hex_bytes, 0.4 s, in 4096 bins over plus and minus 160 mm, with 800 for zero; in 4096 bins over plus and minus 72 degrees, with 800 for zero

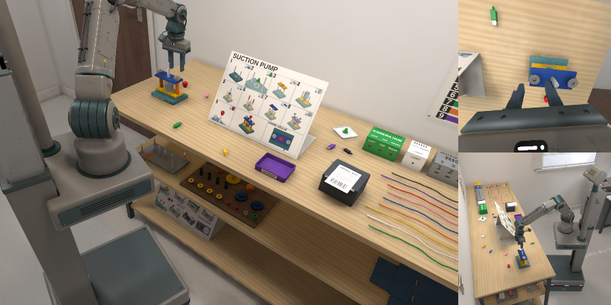R -185 586 1323, -1 100 -1, -91 -1 42, 42. Base. Camera 751, 4 62 79, 100 -7 0

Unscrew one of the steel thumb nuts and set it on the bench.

8067F995D8008008009DF800800800
